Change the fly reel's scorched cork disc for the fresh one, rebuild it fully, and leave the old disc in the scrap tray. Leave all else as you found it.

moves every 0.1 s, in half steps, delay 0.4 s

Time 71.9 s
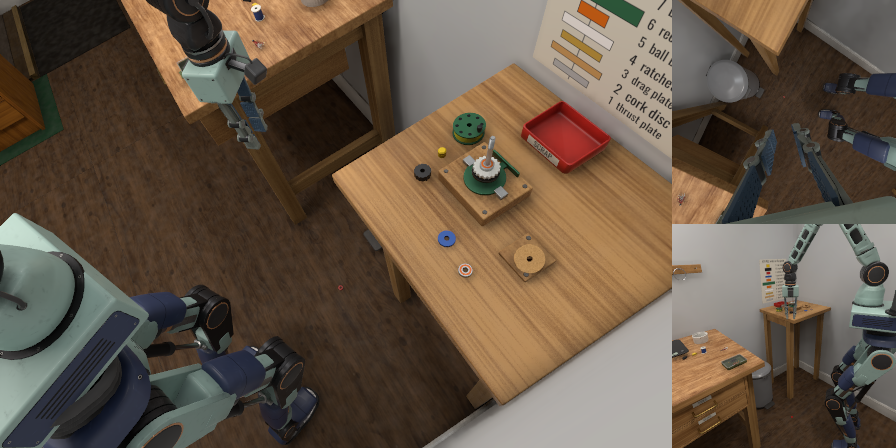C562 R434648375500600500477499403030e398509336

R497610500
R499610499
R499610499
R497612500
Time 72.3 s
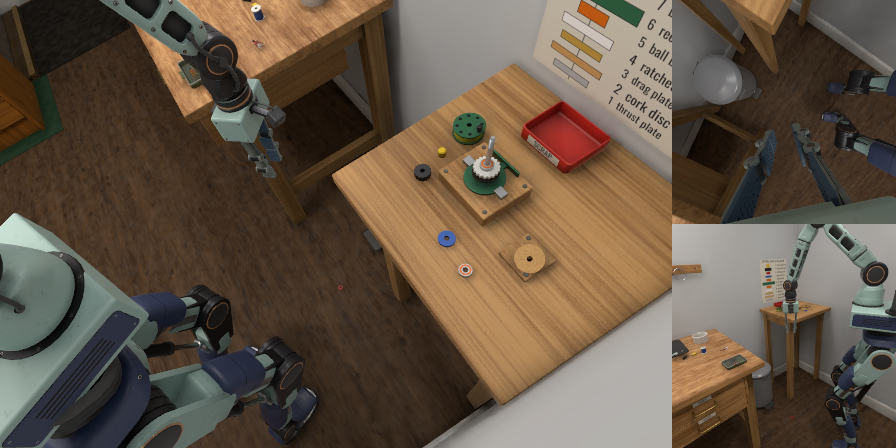C562 R433672375500600500477500403030e407523348

R500612500
R500608500
R499610499
R499610499
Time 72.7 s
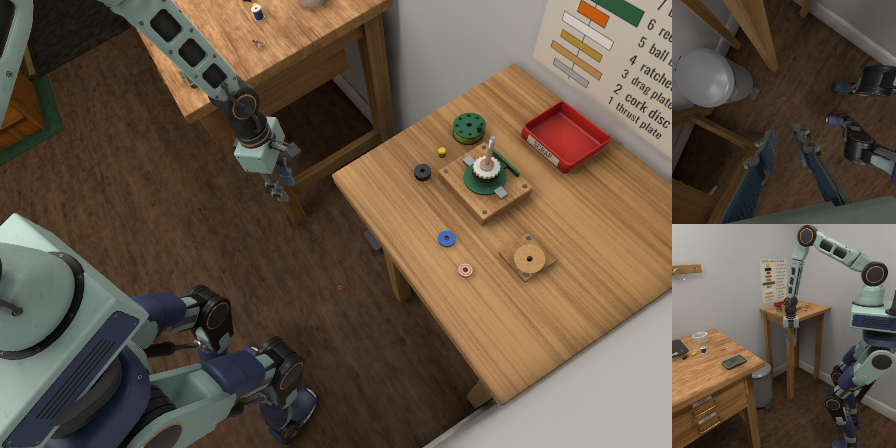C562 R433697375500600500477500403030e416542358

R499610499
R499608499
R499600501
R499590501
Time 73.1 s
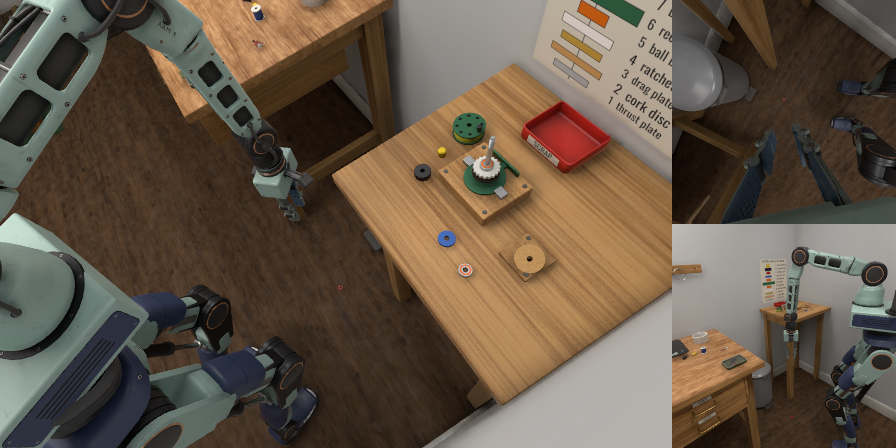C562 R433721375500600500477500403030e422565363

R500564500
R500538500
R500516500
hold
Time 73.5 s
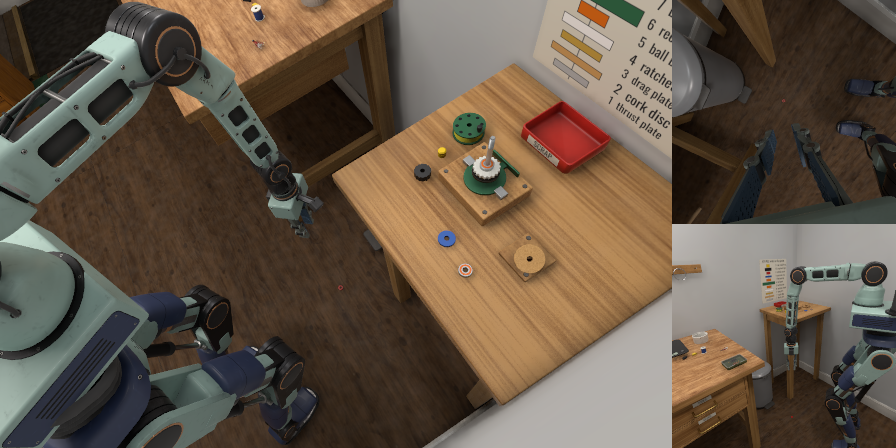C562 R432745375500600500477499403030e423588364

R500500500
hold
hold
hold
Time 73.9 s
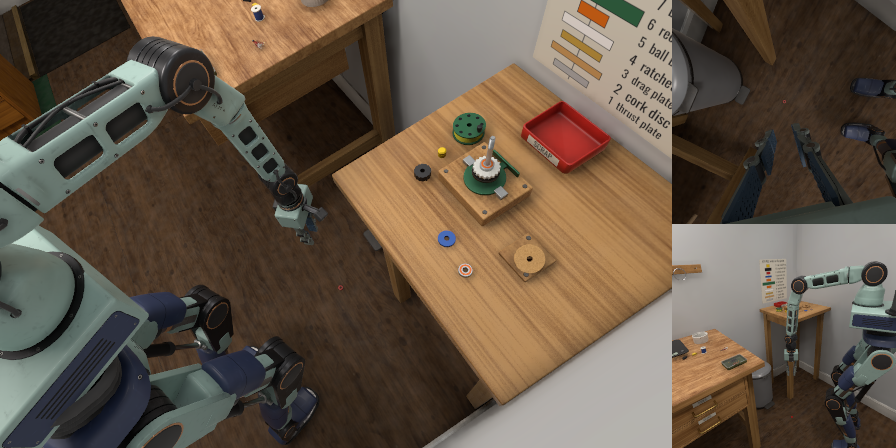C562 R432755375500600500477500403030e422598363

R500502500
R500506500e501506499
R500514500e501514499
R500520500e500520500
R500526500e500526500
R500532500e500534500
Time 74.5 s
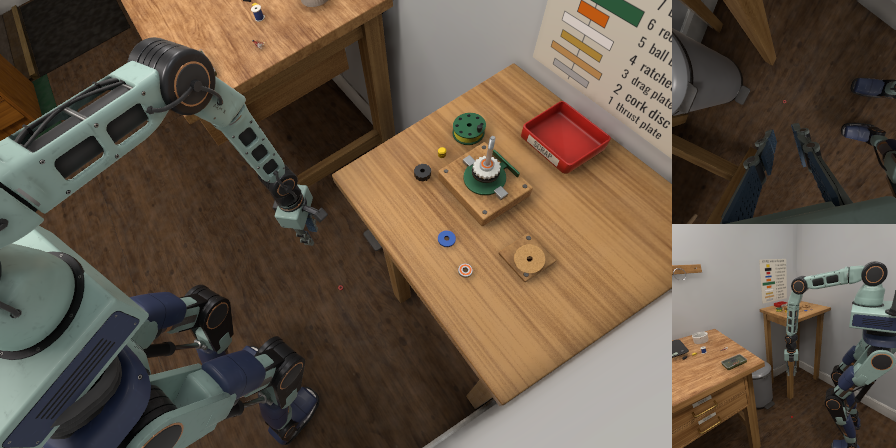C562 R432755375500600500477500403030e422598363

R500540500e500542500
R500546500e501548499
R500546500e500548500
R500548500e500548500
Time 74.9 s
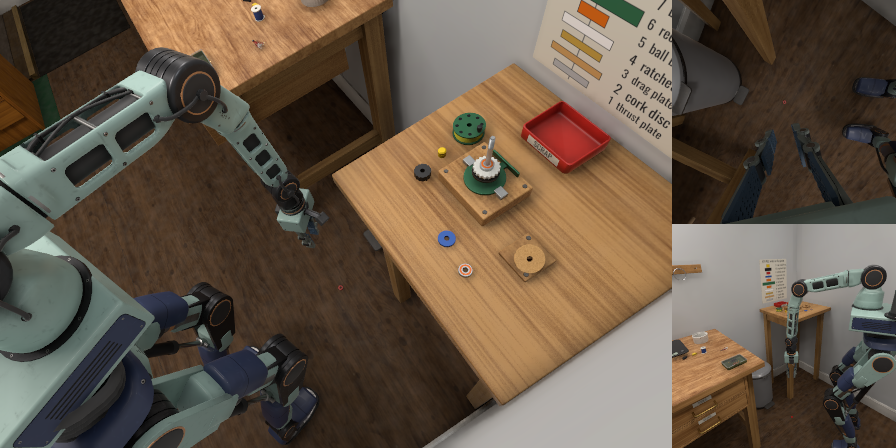C562 R432760375500600500477500403030e422602363

R500544500e500546500
R500542500e500542500
R500540500e500540500
R499542499e500542500
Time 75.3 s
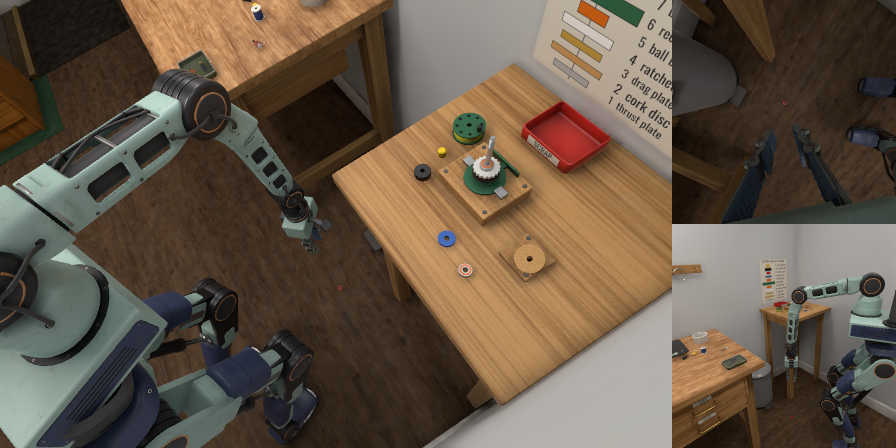C562 R432770375500600500477500403030e422612363

R500538500e500538500
R500536500e500536500
R500536500e500536500
R500538500e500538500
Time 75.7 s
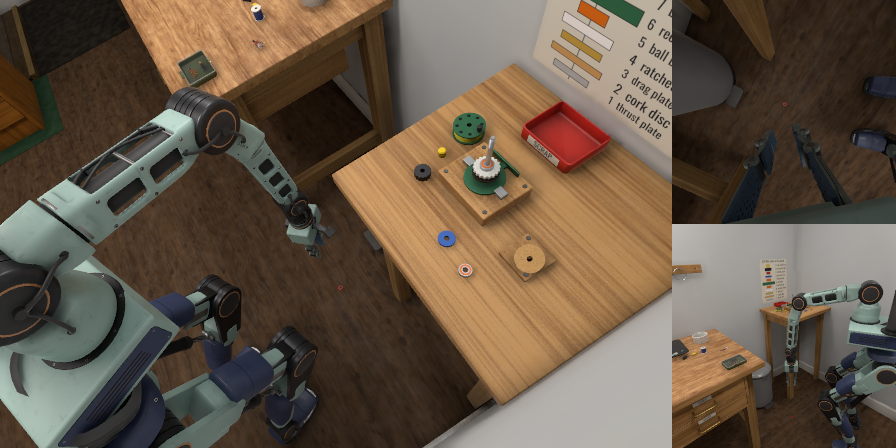C562 R432780375500600500477500403030e422622363

R500538500e500538500
R500534500e500534500
R500532500e500532500
R500534500e500534500
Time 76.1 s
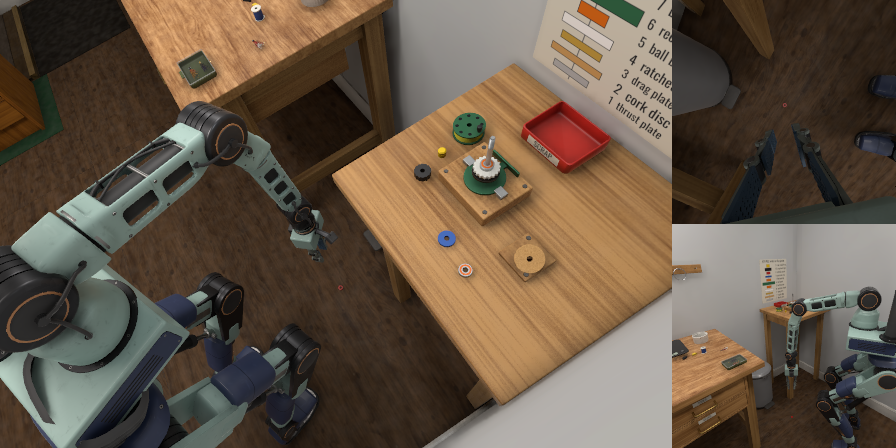C562 R432788375500600500477500403030e422630363

R500534500e500534500
R500532500e500532500
R500530500e500532500
R500532500e500532500
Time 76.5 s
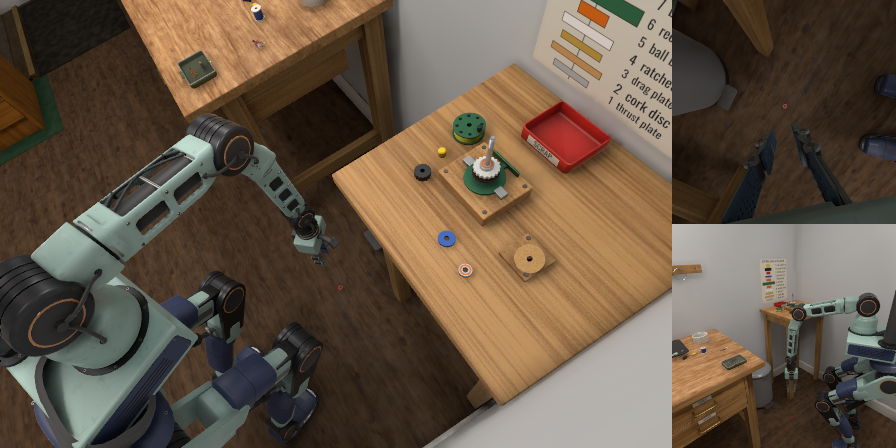C562 R432795375500600500477500403030e422638363

R500532500e501532501
R500538500e501538501
R500544500e500544500
R500544500e500544500
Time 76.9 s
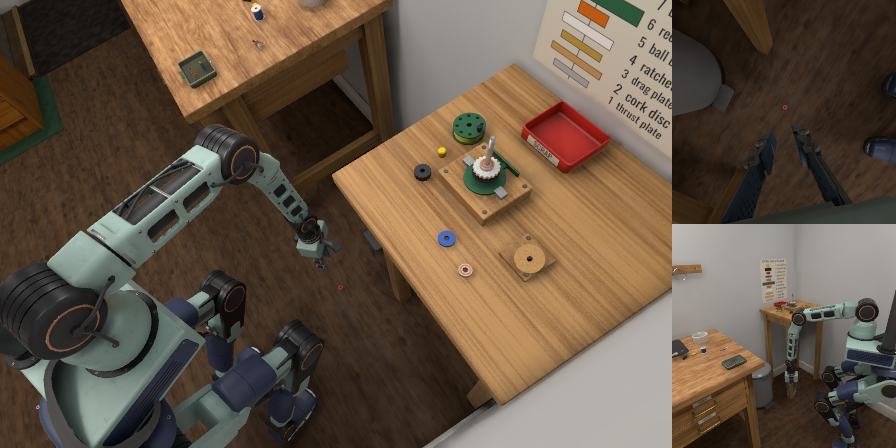C562 R432802375500600500477500403030e422645363

R500542500e500542500
R500542500e500542500
R500542500e500542500
R500544500e500544500
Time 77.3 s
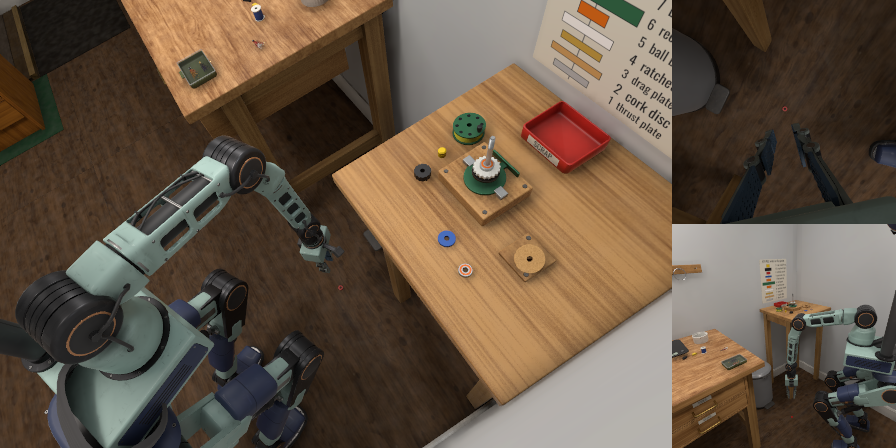C562 R432811375500600500477500403030e422653363

R499542499e500542500
R500540500e500540500
R500538500e500538500
R500536500e500536500
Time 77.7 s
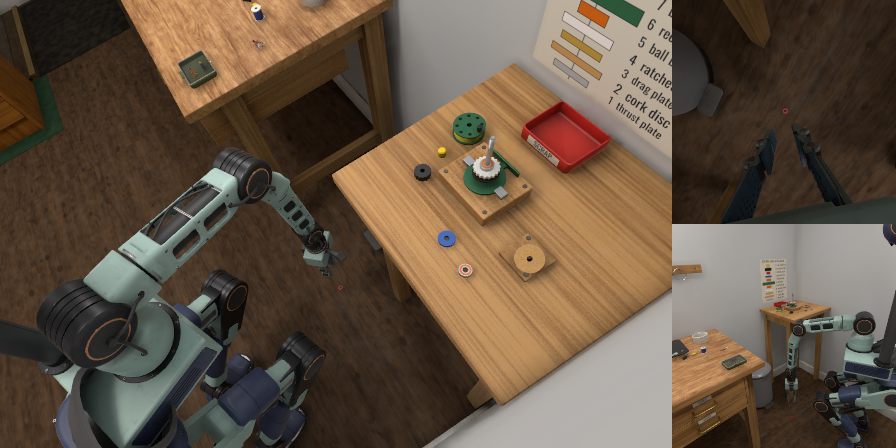C562 R432820375500600500477500403030e422663363

R500536500e500536500
R500536500e501536499
R500536500e501536499
R500534500e500534500
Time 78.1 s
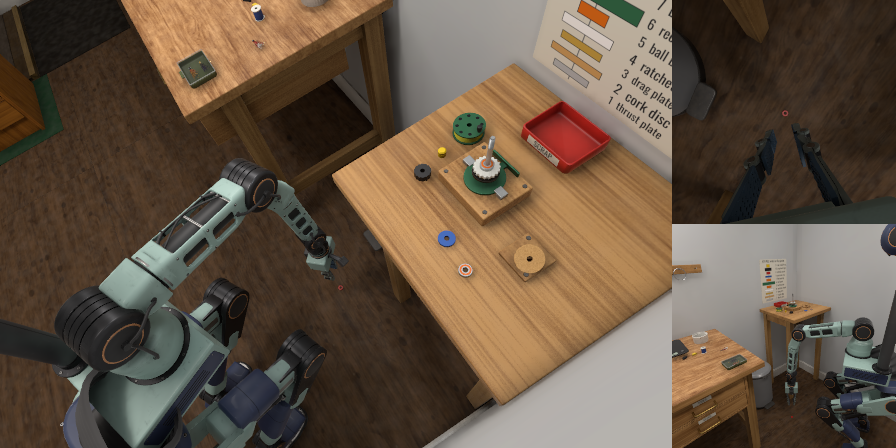C562 R432829375500600500477500403030e422671363

R500534500e500534500
R500534500e500534500
R500532500e501532501
R500528500e503526503
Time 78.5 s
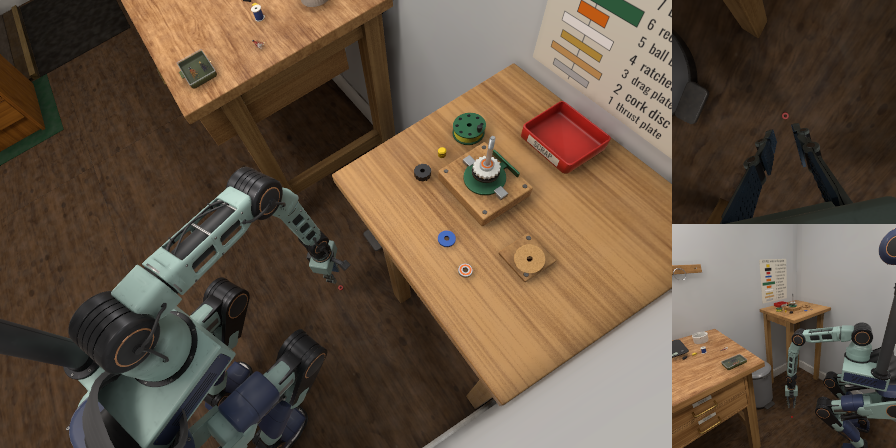C562 R432837375500600500477500403030e422679363

R500518500
R501510501e500510500
hold
hold
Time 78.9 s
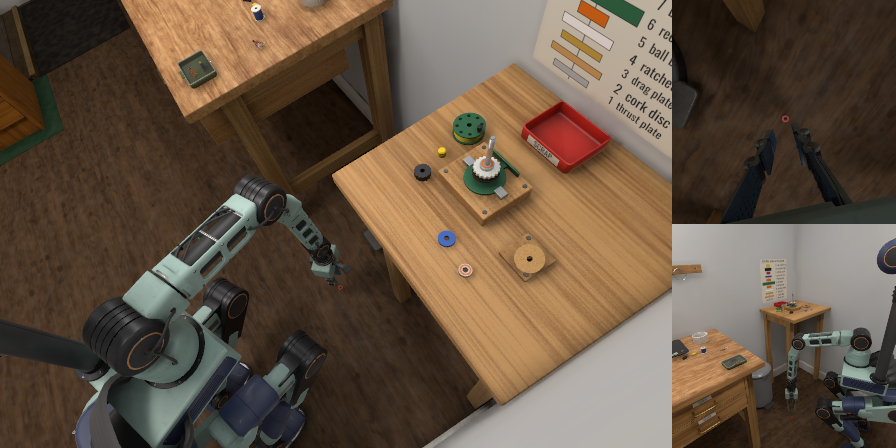C562 R432844375500600500477500403030e422686363

hold
hold
R500510500
R499522499
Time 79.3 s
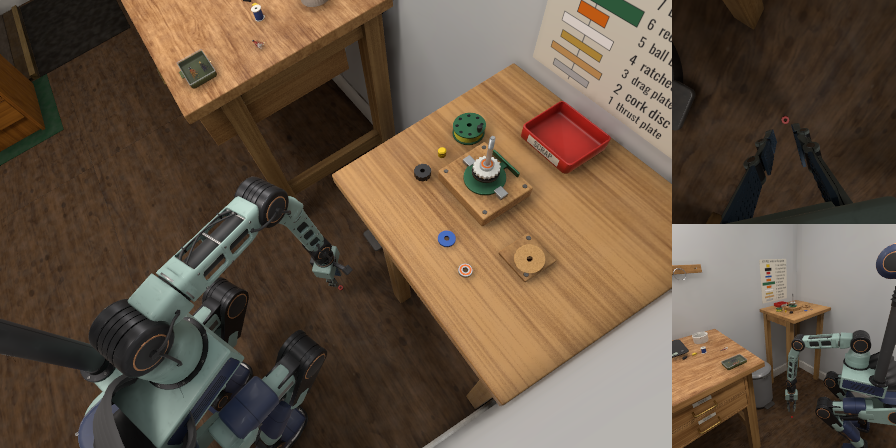C562 R432846375500600500477500403030e422689363

R497536497
R499548496
R500554497
R500554497500498500500
R500540497
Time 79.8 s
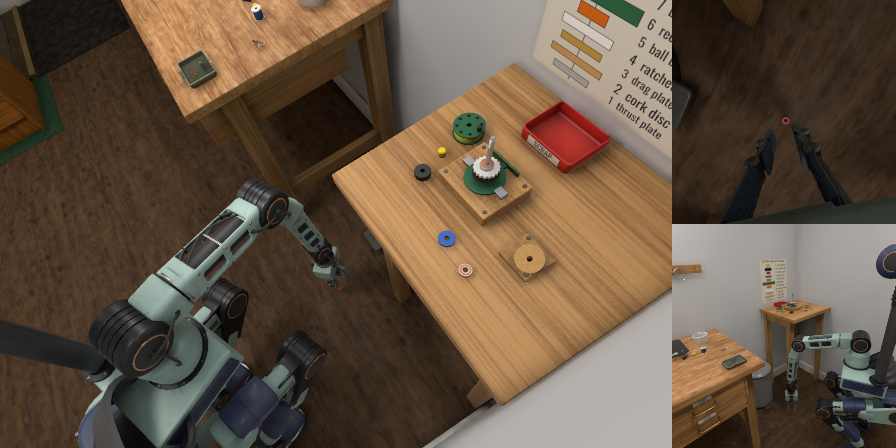C562 R432848375500600500477500403030e422691363

R500524497
R501512499
R500508500
hold
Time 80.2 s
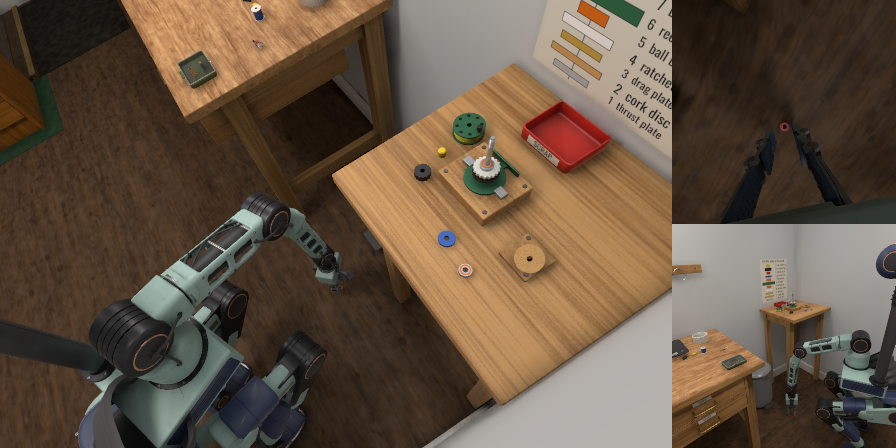C562 R432859374500600500477500403030e420703360

R500502500
hold
hold
R500506500
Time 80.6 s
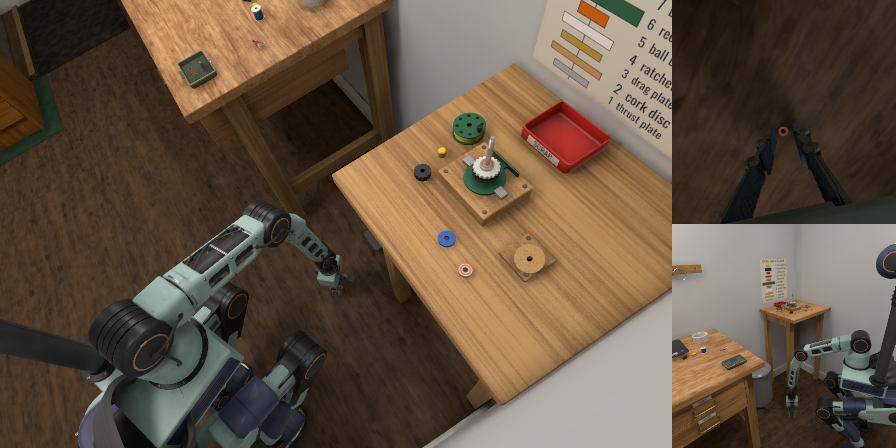C562 R432863374500600500478500403030e419707359

R501512499
R501516499
R500514500
hold
hold
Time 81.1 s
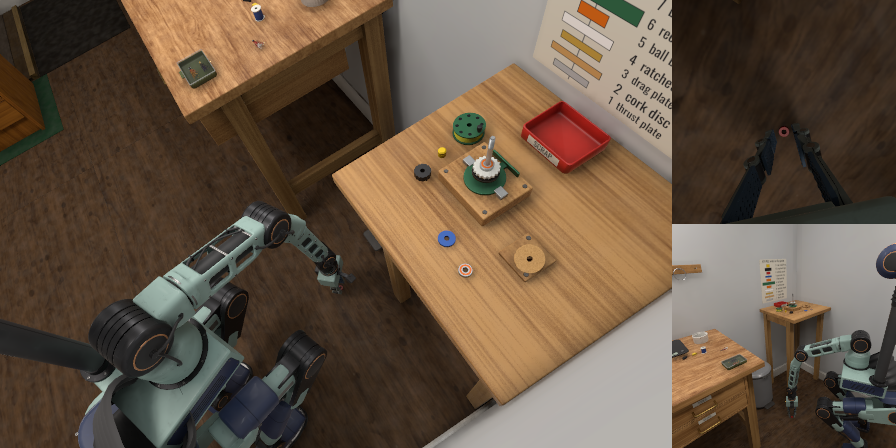C562 R432864374500600500478500403030e419707359

R500500500500500500484
hold
hold
hold
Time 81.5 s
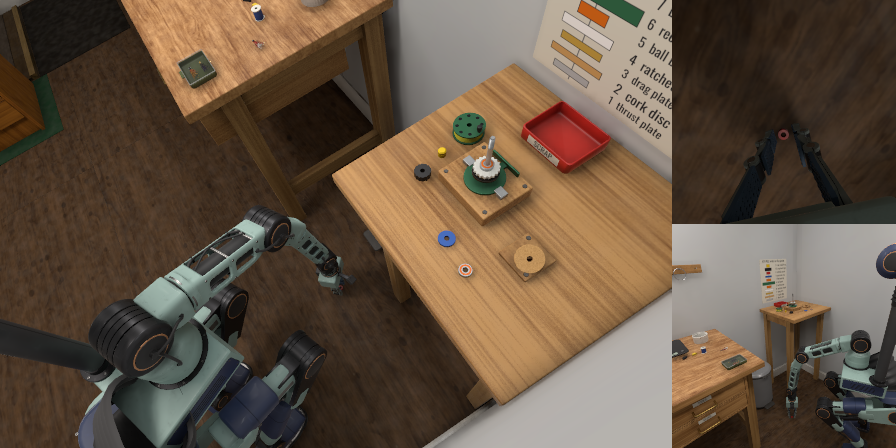C562 R432866374500600500478500403030e418710358

hold
hold
R500498500500500500495
R500494500
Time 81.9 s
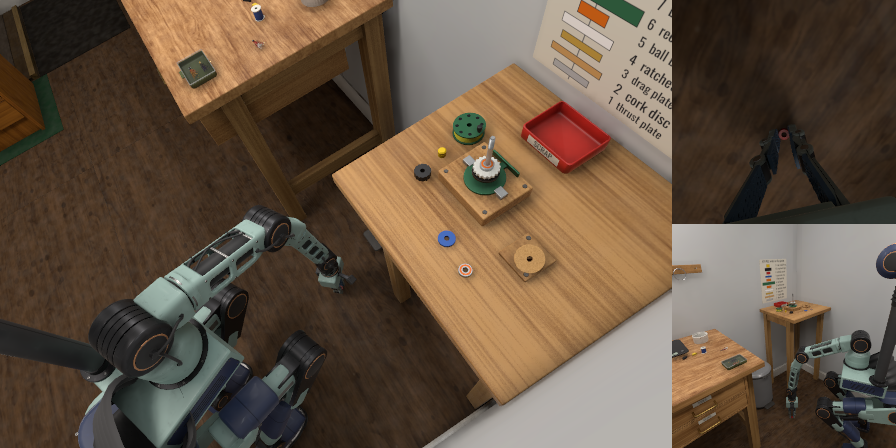C562 R432866374500600500478500403017e418710358

R501488501e503486500
R500480500e501480499
R500472500e499472499
R500466500e499466499
R500460500e500460500
R500454500e501454501
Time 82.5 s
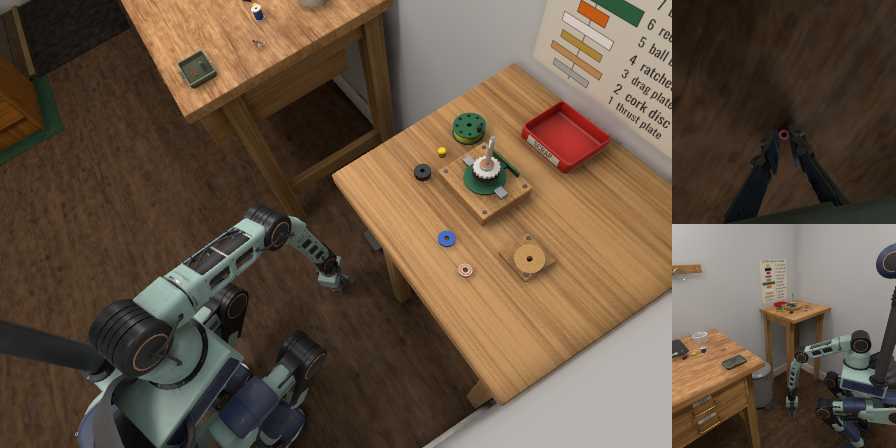C562 R432864374500600500478500402017e419709358

R499448499e503448503
R500448500e503446503
R501456501e501456501
R501462499e500462500
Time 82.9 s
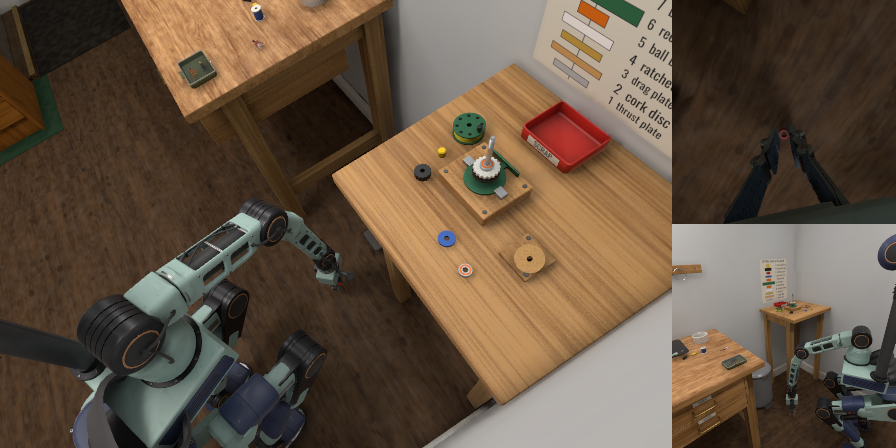C562 R432857374500600500478500403017e419701358

R500464500e499464499
R500462500e499462499
R500458500e500458500
R500456500e501456501
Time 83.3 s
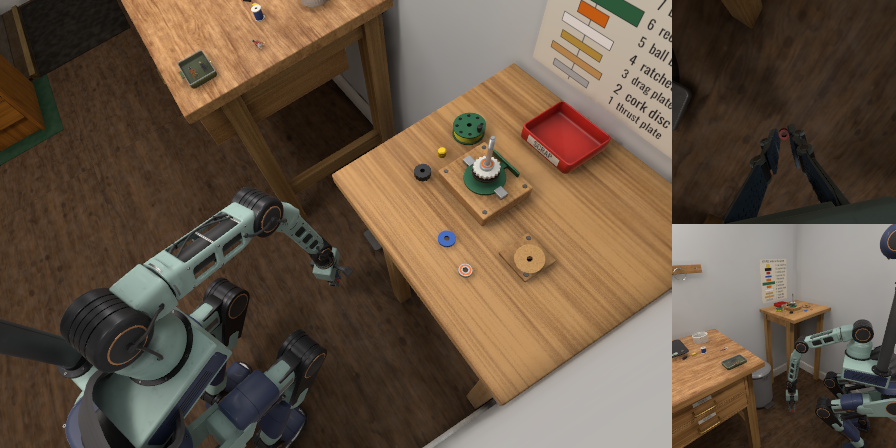C562 R432846374500600500478500403017e419690358

R500460500e500460500
R500462500e499462499
R500460500e499460499
R500456500e500454500
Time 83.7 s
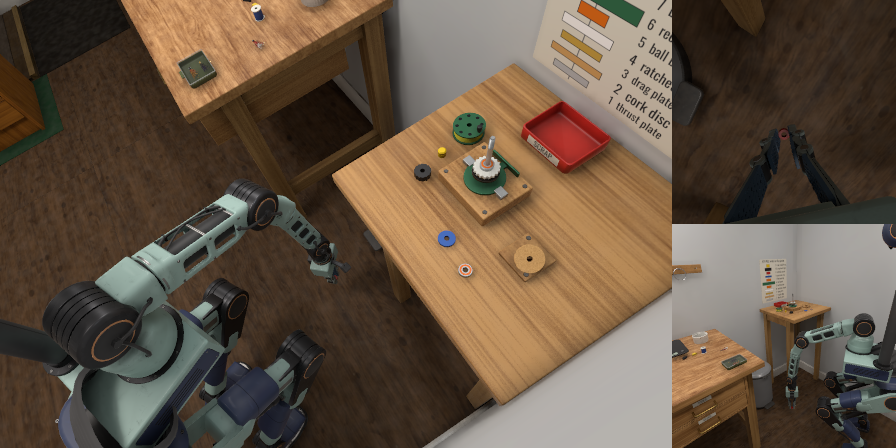C562 R432837374500600500478500403017e419682358

R500456500e500456500
R500456500e500456500
R500458500e499458501
R500460500e499460501
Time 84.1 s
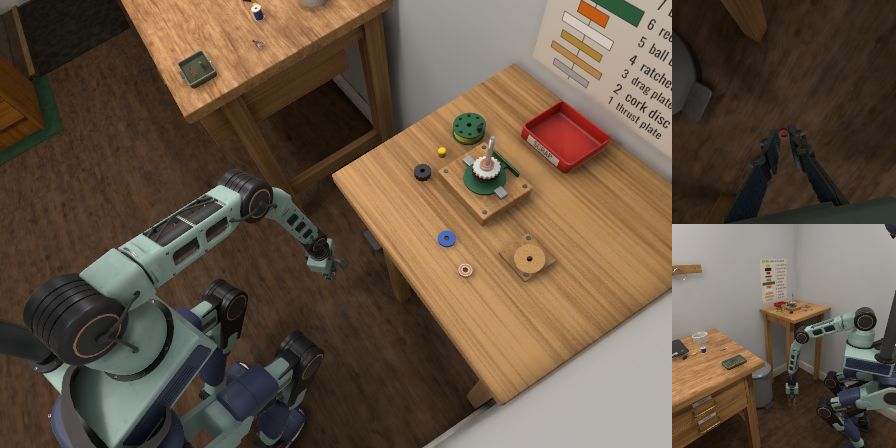C562 R432829374500600500478500402017e419673358

R500462500e500462500
R500460500e500460500
R500462500e500462500
R500462500e500462500
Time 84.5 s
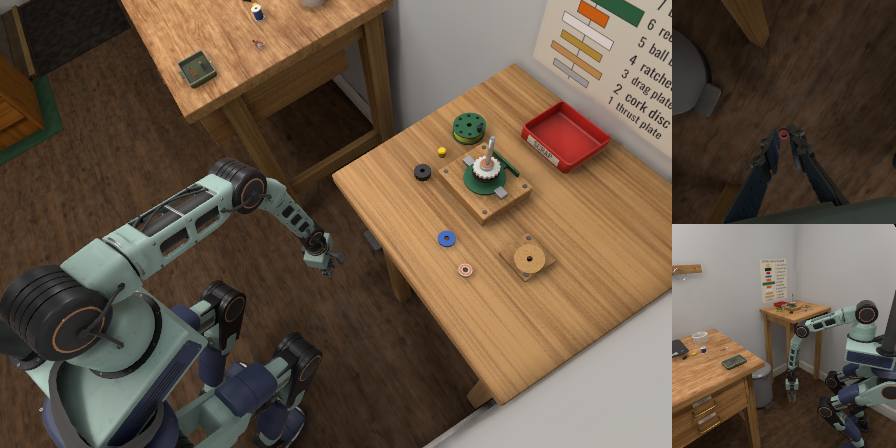C562 R432819374500600500478500403017e419663358

R500462500e500462500
R500462500e499464499
R500460500e499462499
R500456500e500456500
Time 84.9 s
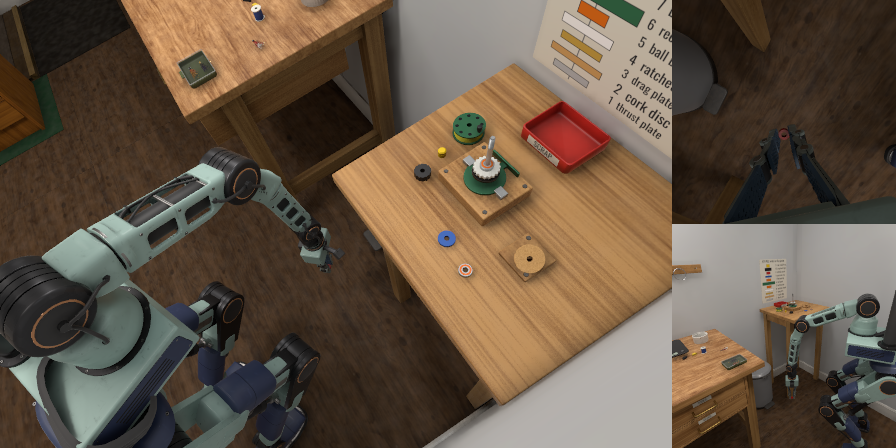C562 R432810374500600500478500403017e419655358

R500456500e501456501
R500460500e500458500
R500462500e499462499
R500458500e500458500
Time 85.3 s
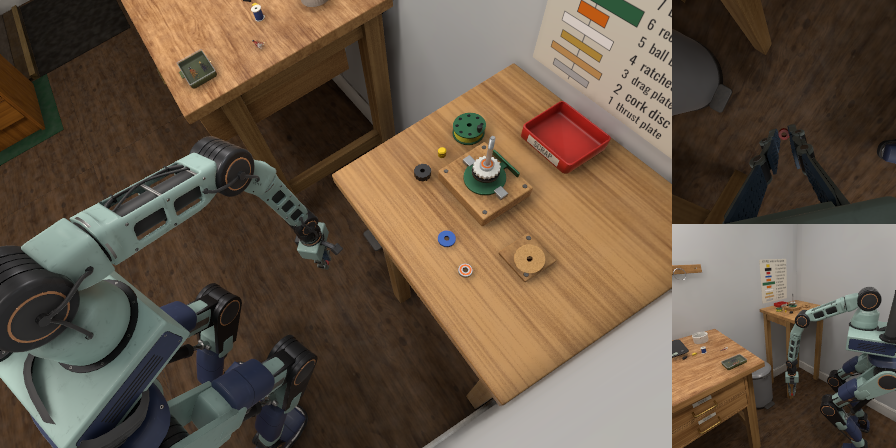C562 R432802374500600500478500403017e419646358

R500460500e500460500
R500460500e500460500
R500460500e500460500
R500460500e500460500
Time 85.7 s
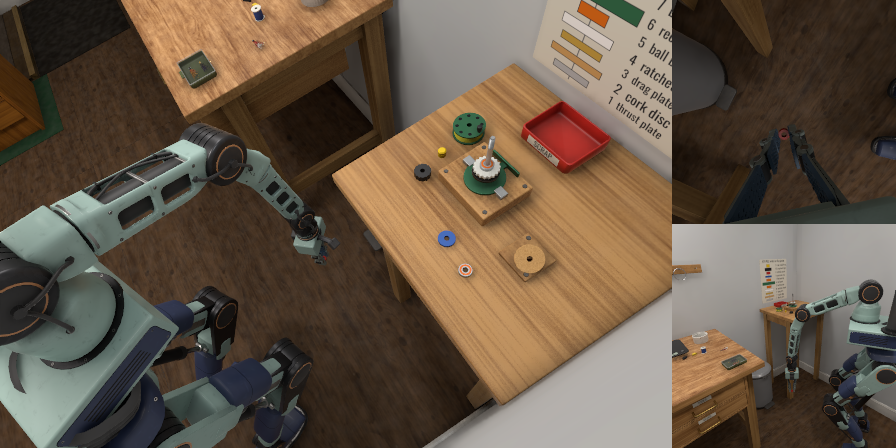C562 R432793374500600500478500403017e419637358

R500462500e499462499
R500466500e497468497
R500474500e496476496
R500482500e497482497
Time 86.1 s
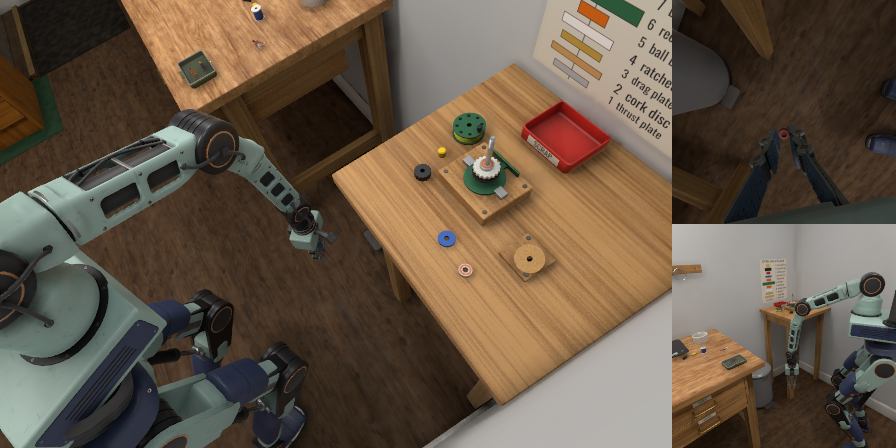C562 R432784374500600500478500403017e419628358

R499488499e500488500
R500494500
hold
hold
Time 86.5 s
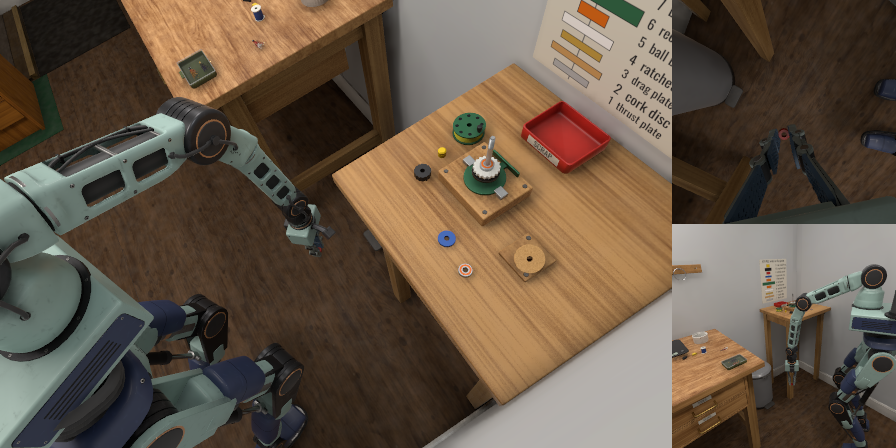C562 R432777374500600500478500403017e419621358

hold
R500486500
R500470500
R500446500
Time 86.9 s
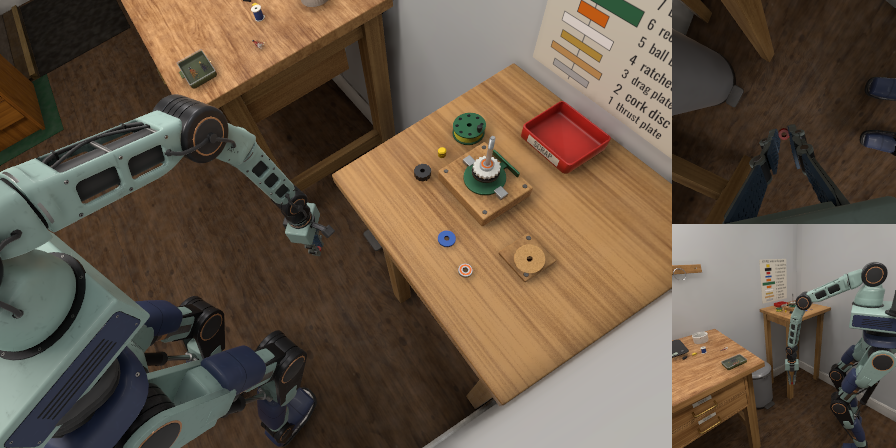C562 R432775374500600500478500403017e418620358

R500424500
R500406500
R500396500
R500392500
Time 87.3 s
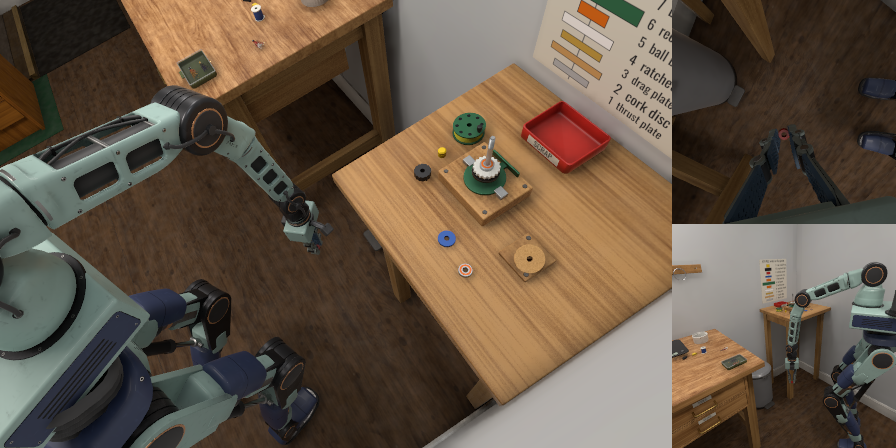C562 R432771374500600500478500402017e420616359

R500390500
R500390500
R500392500499502501500
R500392500
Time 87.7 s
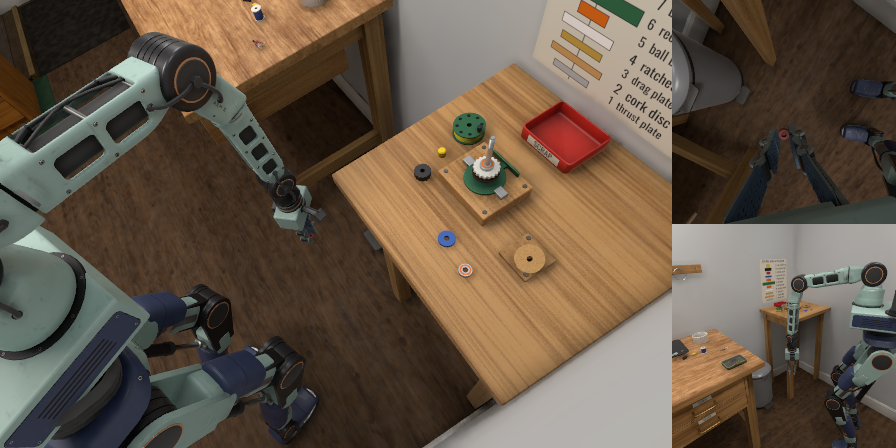C562 R432750374500600501478501402017e424596363

R500394500
R500394500
R499392501
R499392501
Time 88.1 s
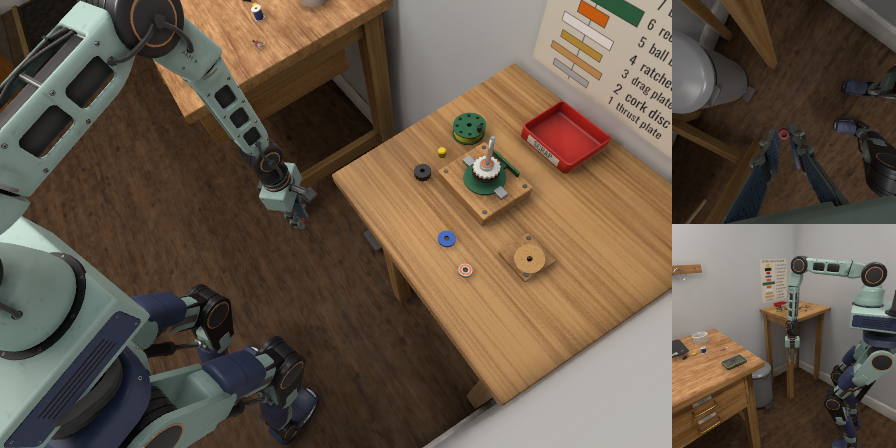C562 R432726374500600501477501403017e424572363

R501392501
R500392500
R499392501
R501394501
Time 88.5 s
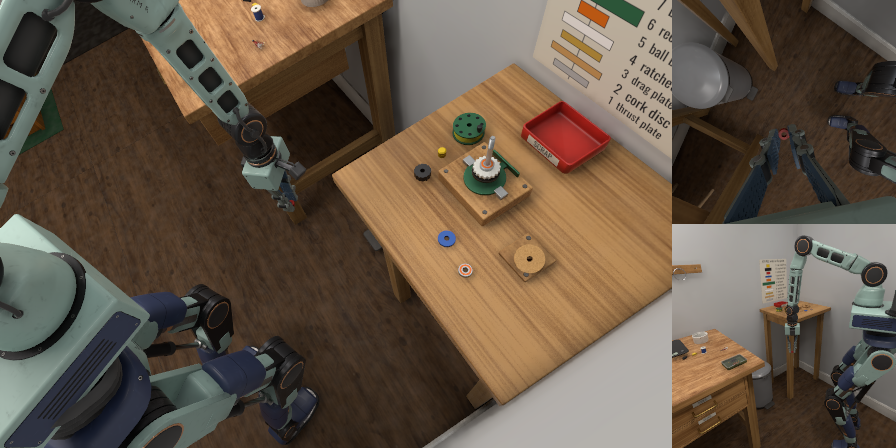C562 R432703374500600501477501403017e420550359

R501394501
R500392503
R499392501
R501390501
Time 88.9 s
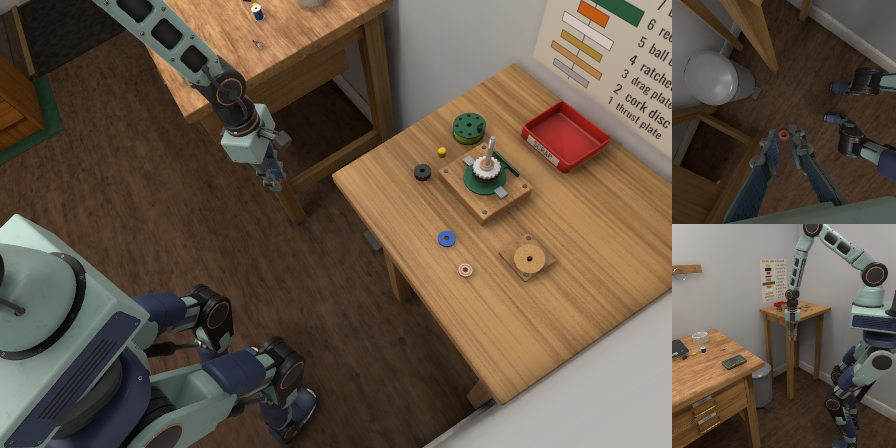C562 R432679374500600501477501403017e411529351

R501392501e462444436
R501392501
R501392501
R500400503
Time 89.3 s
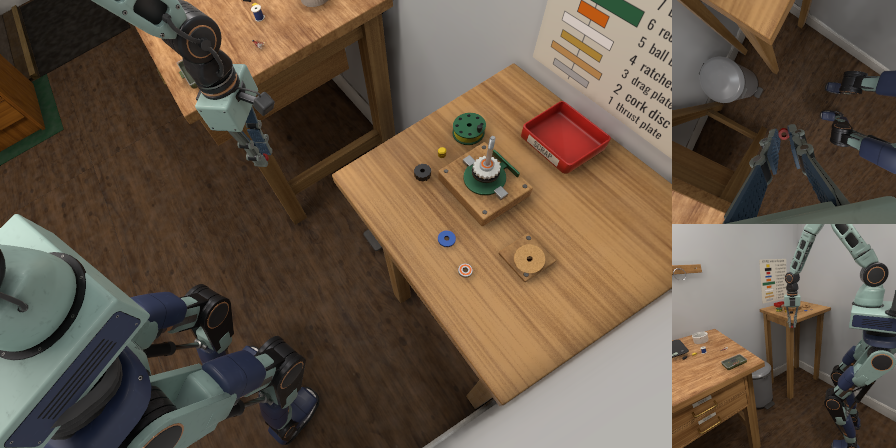C562 R432656374500600501478501403017e401514340

R501412501
R500436503
R501462501
R501482501
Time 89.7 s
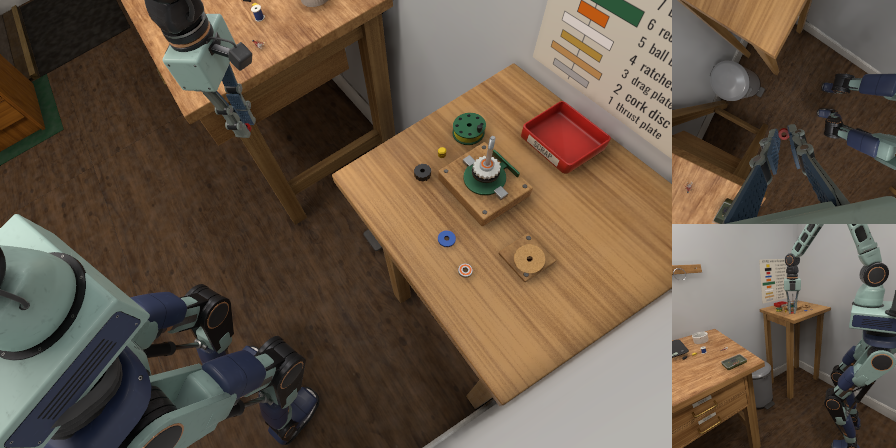C562 R432633373500600501477501403017e392503326

hold
hold
hold
hold
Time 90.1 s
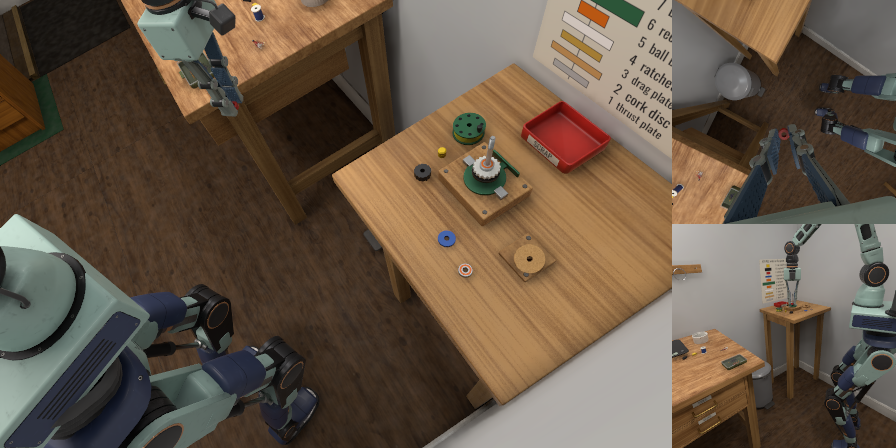C562 R432621373500600500478500403017e388498318

hold
R501500501
hold
R501500501
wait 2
B501500499
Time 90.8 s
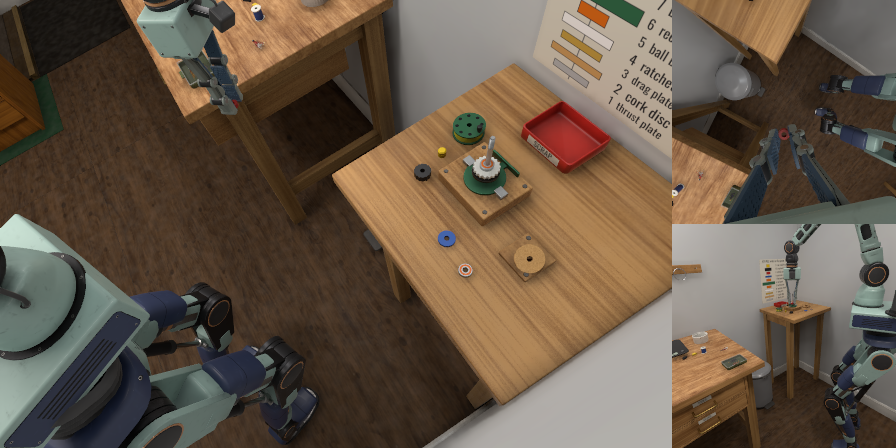C562 R432621374500600500478500403017e388498318

B505498491
B512494477
B520489462
B527485449
B532483438
B535481431
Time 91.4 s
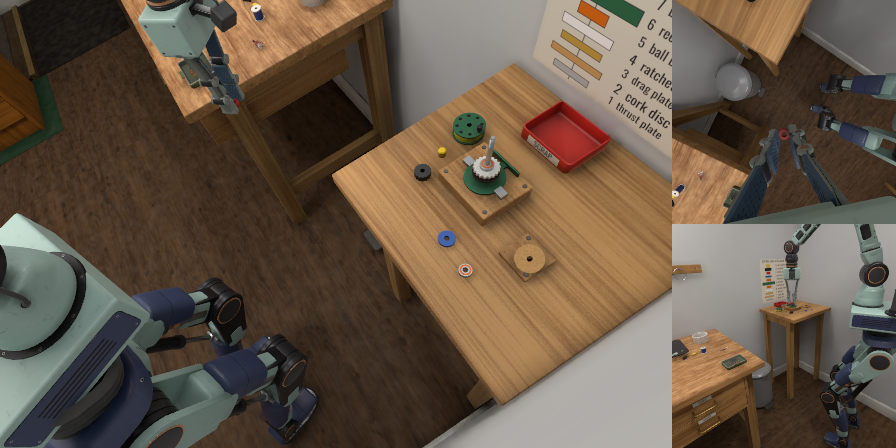C562 R434621374500600500477500403017e389498319

B536480429
B535481432
B531483440
B526486449
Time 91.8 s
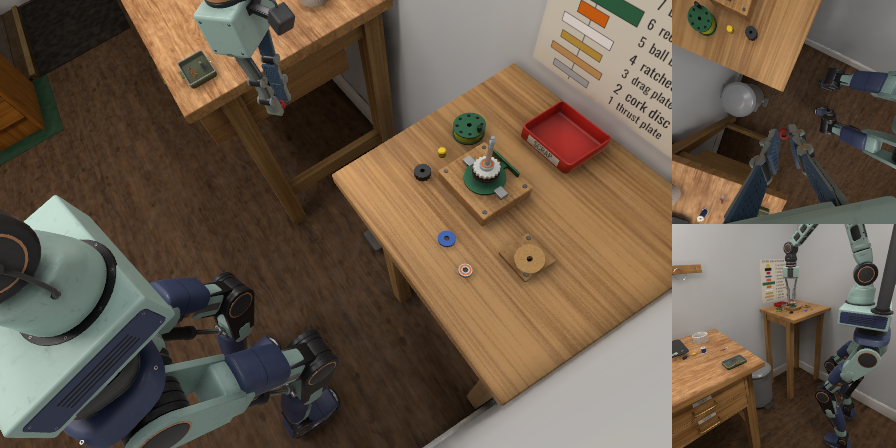C562 R457621369500600500463500407017e405498321

B518490463
B510494478
hold
hold
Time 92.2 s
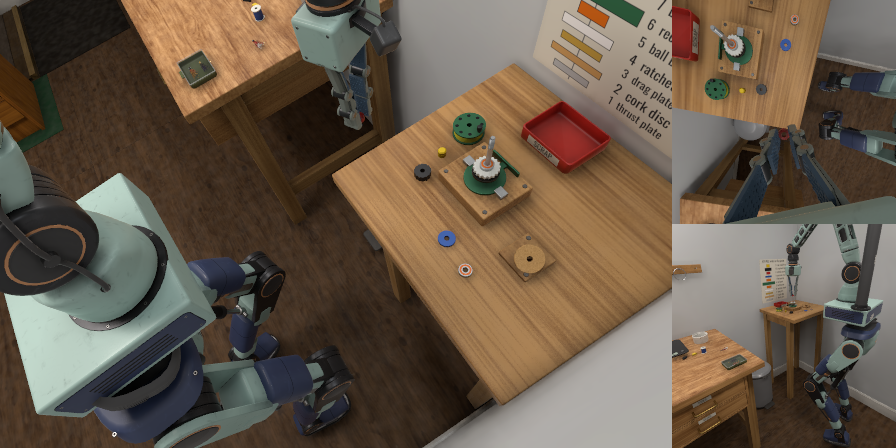C562 R489621357500600500445500417017e428499320

hold
hold
hold
R503510494
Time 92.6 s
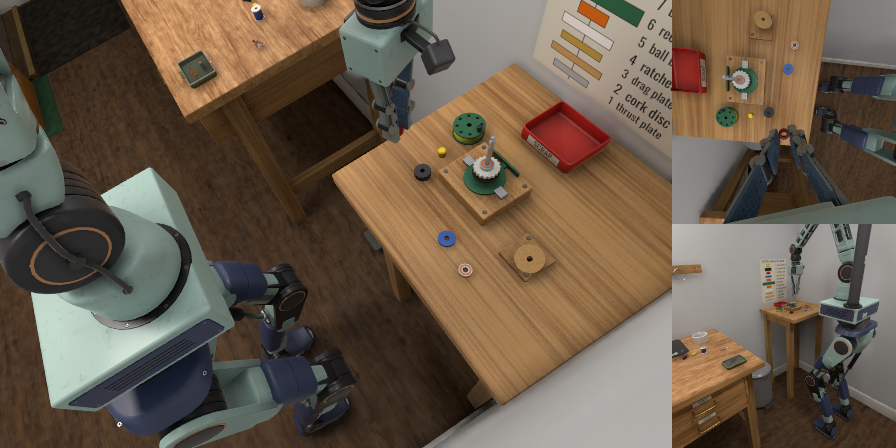C562 R500621350500600500438500421017e437499318

R510522487
R518544476
R524562465
R531578458
